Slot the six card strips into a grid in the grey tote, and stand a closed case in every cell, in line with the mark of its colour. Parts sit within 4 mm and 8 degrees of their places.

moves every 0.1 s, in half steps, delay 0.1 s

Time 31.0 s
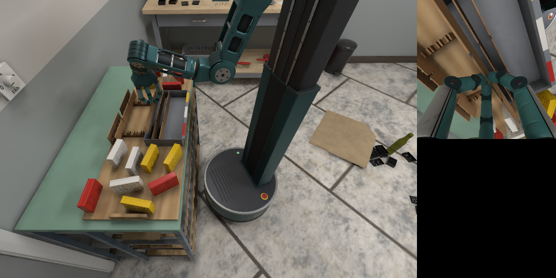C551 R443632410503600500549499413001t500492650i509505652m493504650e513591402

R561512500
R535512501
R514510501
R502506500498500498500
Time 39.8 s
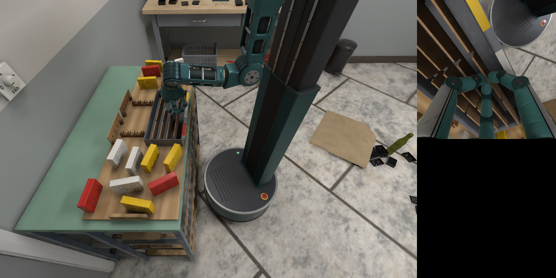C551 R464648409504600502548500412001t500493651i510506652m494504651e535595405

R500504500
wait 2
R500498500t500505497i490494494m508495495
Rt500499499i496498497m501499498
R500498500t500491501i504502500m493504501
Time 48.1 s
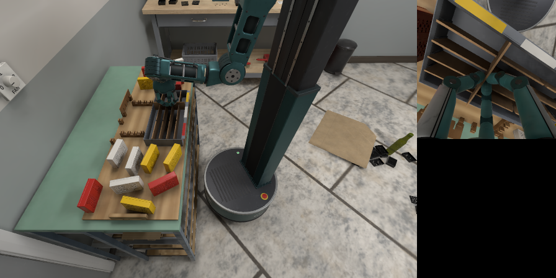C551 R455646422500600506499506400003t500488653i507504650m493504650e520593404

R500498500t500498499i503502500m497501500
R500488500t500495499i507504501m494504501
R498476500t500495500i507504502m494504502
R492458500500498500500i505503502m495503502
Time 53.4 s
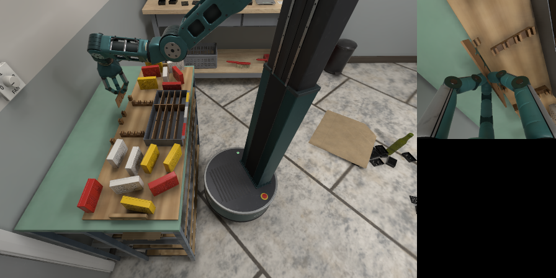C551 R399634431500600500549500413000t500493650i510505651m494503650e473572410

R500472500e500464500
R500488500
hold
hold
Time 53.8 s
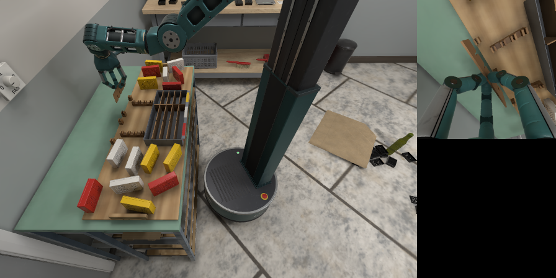C551 R399628431500600500549500413000t500493650i510505651m494503650e473565410

hold
hold
B500500501
B498500506
B495500514
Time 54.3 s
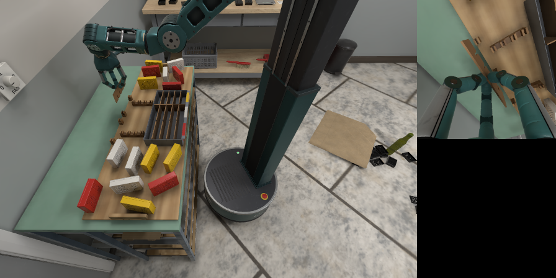C551 R399628431500600500549500413000t500493650i510505651m494503650e473566410

B492500524
R502498498 B489500533
R503498496 B485499542
B482499550
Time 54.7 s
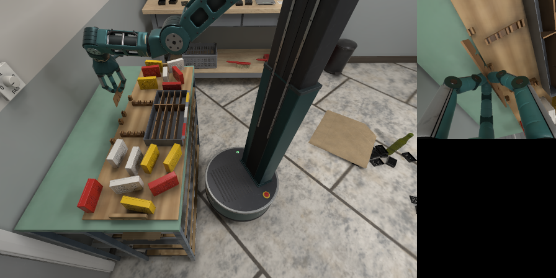C551 R401628422500600500554500416000t500493650i510505651m494503650e476566406

B481499556
B479499562
R500500500 B476498568
R500500498 B474498574
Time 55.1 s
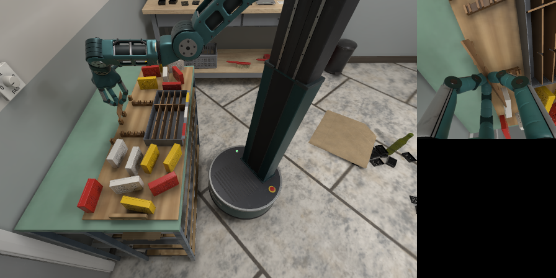C551 R409627400500600500567500426000t500493650i509505651m494503650e486566397

B473498577
B473498579
B472498582
B471498583
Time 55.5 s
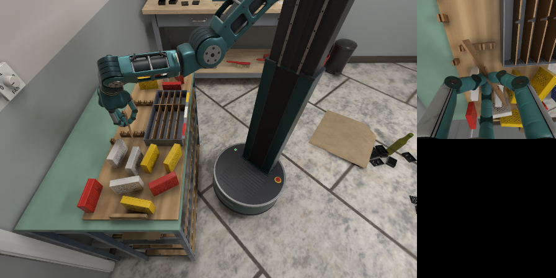C551 R426628372500600500582500443000t500493650i510505651m494503650e501566386

B471498584
B471498583
B472498580
B473498576
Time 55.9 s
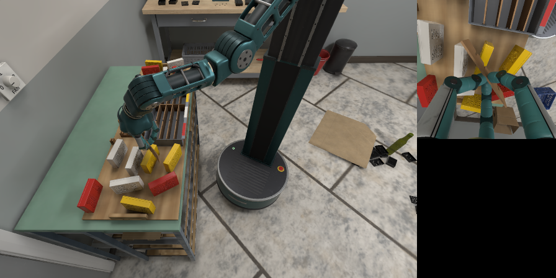C551 R451628347500600500594500465000t500493650i510505651m494503650e520566379

B475498573
B477498568
B479498562
B481498554
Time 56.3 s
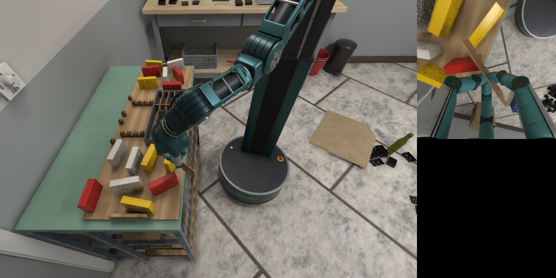C551 R477627330500600500599500487000t500493650i510505651m494503650e538566377

R498500500 B483499547
R498500502 B486499539
B489499532
B492499524
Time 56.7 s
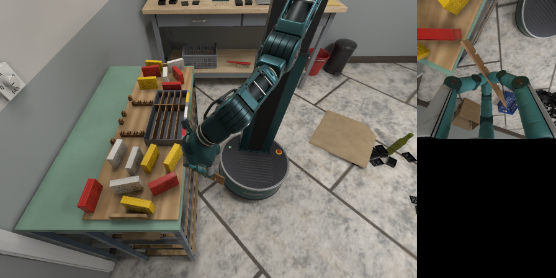C551 R496627323500600500600500501000t500493650i510505651m494503650e550566379

B495499515
R496502499 B497499505
B492499492
R498500500 B481500477
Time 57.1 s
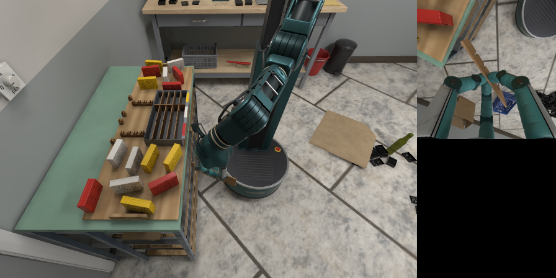C551 R503628322500600500600500506000t500493650i510505651m494503650e554566379

B468501461
R497494514 B456502446
B446503435
B440504427
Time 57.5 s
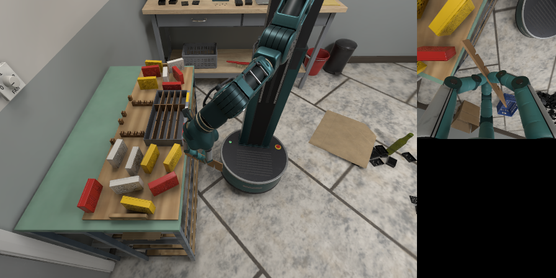C551 R492628341500600501600500497000t500493650i510505651m494503650e548565395

R501496504 B436505423
B435505423
B437505425
B442504432
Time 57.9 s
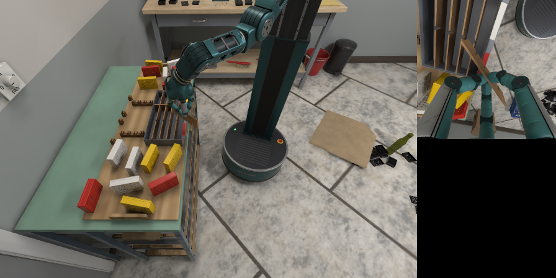C551 R474628392500600500597500475000t500493650i510505651m494503650e541566431

B449504441
B459503453
R499502494 B471502468
B484501485
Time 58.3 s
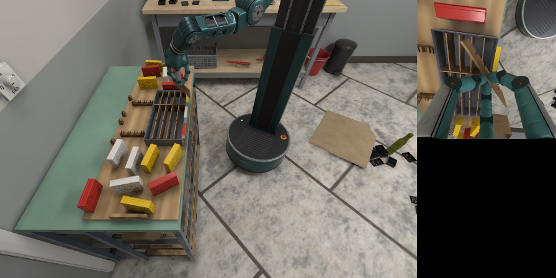C551 R468627437500600500591500458000t500493650i510505651m494503650e541566462

R498504487 B498501493
R498504487 B509501489
B518501476
R496504499 B527500461
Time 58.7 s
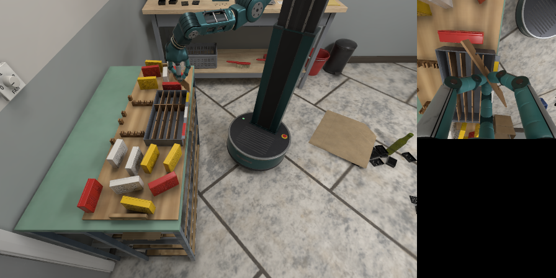C551 R468627443500600500589500455000t500493650i510505651m494503650e540566466

B536499447
R495502503 B543498437
B548498430
R496502499 B552497424
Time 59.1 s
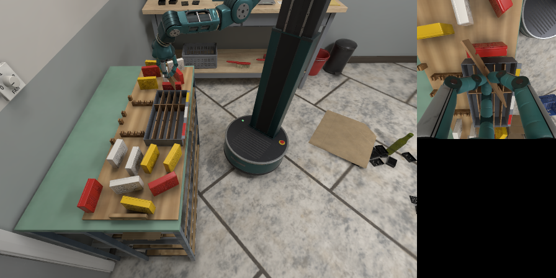C551 R450627451500600500582500443000t500493650i510505651m494503650e526566465

B555496420
B556496419
B555496422
B552496424
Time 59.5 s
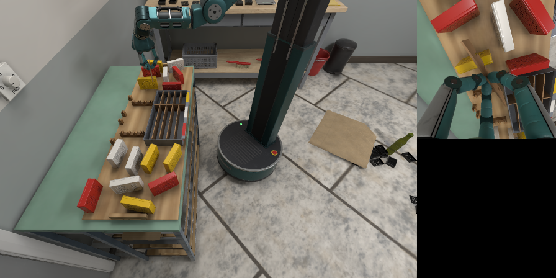C551 R425628470500600500568500427000t500493650i510505651m494503650e502566467

B548496431
B542497440
B536498451
B527498463
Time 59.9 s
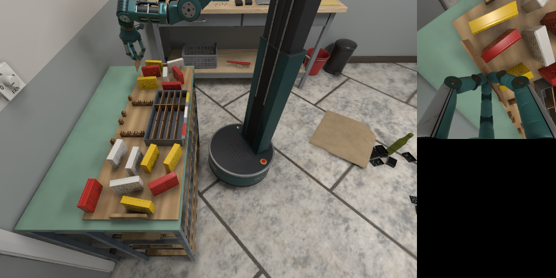C551 R406628493500600500551500414000t500493650i510505651m494503650e481566474

R504498499 B518499475
R504496499 B508499489
R505496497
hold
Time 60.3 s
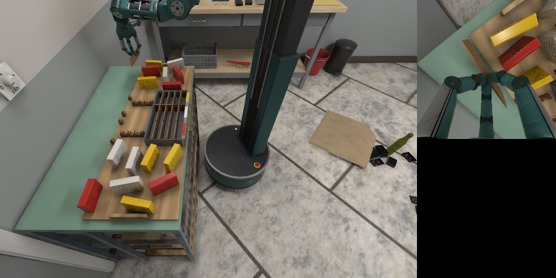C551 R400628503500600500544500410000t500493650i510505651m494503650e473566478

hold
hold
hold
hold
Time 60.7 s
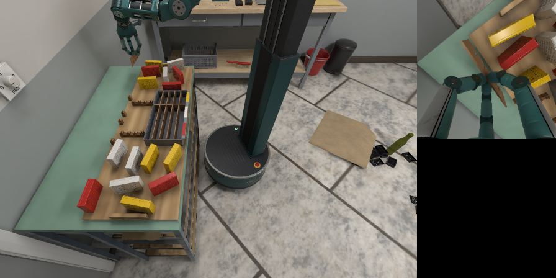C551 R401627502500600500544500410000t500493650i510505651m494503650e473566477

hold
hold
R509498485500496500500 B500500500
R516498468500490500500
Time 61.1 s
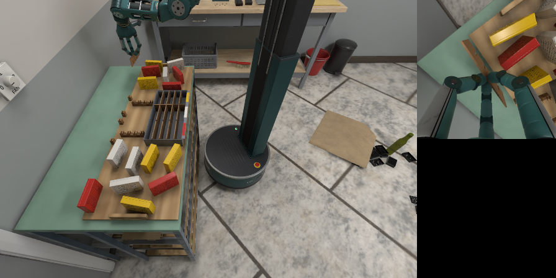C551 R400628502500600500544500410000t500493650i510505651m494503650e473566477

R527498446500480500500
R536498428500474498500
R549500404502464498500
R558500389502458498500
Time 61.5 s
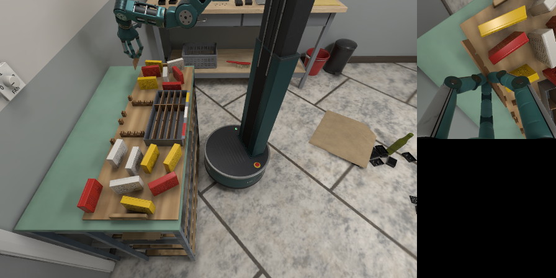C551 R405627492500600500556500417000t500493650i510505651m494503650e481574472

R564502380500452498500
R564502378500450498500
R562504379500450498500
R562504379500448498500
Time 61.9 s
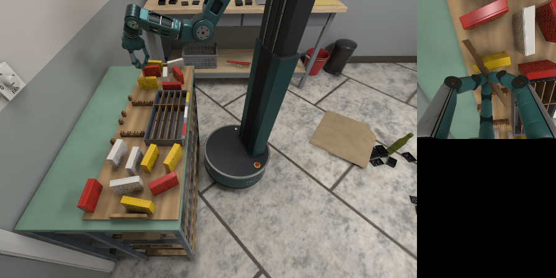C551 R418627467500600502580501440000t500493650i510505651m494503650e496584464

R562504379500446498500
R562506379500446498500
R562508379500444500500
R562508379500444500500
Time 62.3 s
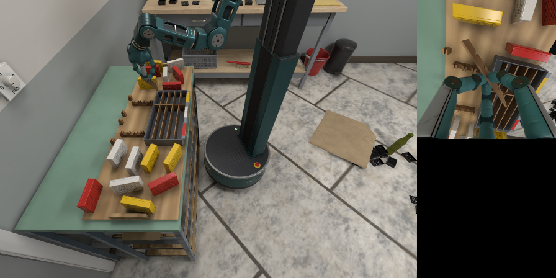C551 R431628441500600504597501475000t500493650i510505651m494503650e508589458

R560508379498444498500
R560510379498444498500
R556514387500446500500
R552516398500450500500
